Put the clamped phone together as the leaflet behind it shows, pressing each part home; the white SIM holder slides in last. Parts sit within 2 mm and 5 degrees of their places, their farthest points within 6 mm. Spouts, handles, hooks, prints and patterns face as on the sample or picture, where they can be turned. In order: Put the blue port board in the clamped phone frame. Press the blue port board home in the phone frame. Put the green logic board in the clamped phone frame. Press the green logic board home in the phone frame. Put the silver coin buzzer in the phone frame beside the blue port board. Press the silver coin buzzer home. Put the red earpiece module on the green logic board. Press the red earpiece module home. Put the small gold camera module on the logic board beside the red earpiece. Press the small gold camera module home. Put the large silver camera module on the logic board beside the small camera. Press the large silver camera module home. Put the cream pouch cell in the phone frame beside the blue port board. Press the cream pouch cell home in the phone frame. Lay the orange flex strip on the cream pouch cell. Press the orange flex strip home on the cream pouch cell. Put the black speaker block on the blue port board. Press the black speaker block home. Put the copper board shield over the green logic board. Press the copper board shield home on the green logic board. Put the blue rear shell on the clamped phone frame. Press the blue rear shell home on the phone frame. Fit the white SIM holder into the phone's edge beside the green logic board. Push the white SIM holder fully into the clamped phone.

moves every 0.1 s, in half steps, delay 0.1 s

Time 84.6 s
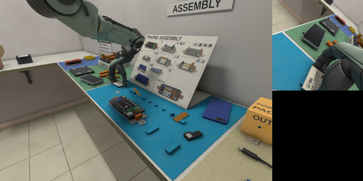C526 R471575430500600500429500570070t519509649i531598650m508598650r487548579e451485348

R500494500r500500496
R500484500m500498500r500501497
R500474498500502500500
R501470494500508500500
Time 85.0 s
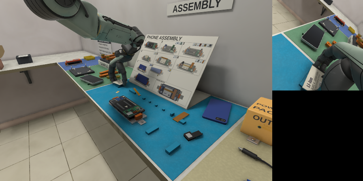C526 R471572430500600500429500571069t519510649i531598650m508599650r487549574e449488346

R504470489500518500500
R503472483500524500500
R502474479500528500500
R505482474500536500500
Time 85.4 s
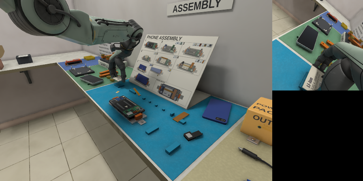C526 R472565427500600500442500582069t519510649i531598650m508599650r487549574e443498336

R506492468500546500500
R507498464500554500500
R508500461500558500500
R508500460500558500500
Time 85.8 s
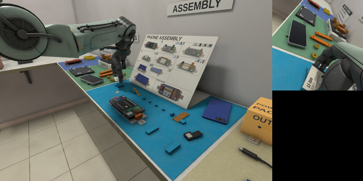C526 R474564419500600500479500598069t519510649i531598650m508599650r487549574e433508322

R508502460500558500500
R508502461500558500500
R508500461500558500500
R508500461498558500500
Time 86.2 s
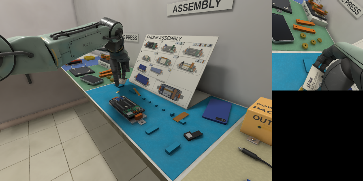C526 R476564410499600501524499597069t519510649i531598650m508599650r487549574e424514310

R508502461498558498500
R508502461500558498500
R506500462500558500500
R508500461498560500500
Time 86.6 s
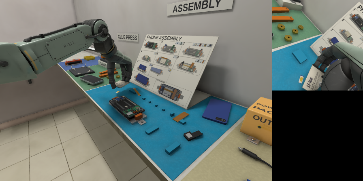C526 R477564402499600501564500577069t519510649i531598650m508599650r487549574e417516302

R508502461498560498500
R508502461498558498500
R506502462498558500500
R506502462498558500500
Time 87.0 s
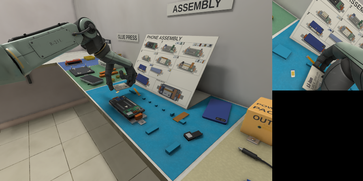C526 R479564393500600501591500541069t519510649i531598650m508599650r487549574e414517300

R508502461498558500500
R508502461498558500500
R508502461496558501500
R508502461496558501500
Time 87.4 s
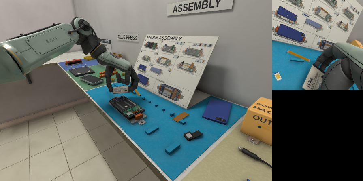C526 R481564384500600501600500497069t519510649i531598650m508599650r487549574e414517302

R508500461498560500500
R508500461498560502500
R508502461496558503500
R508502461496558501500
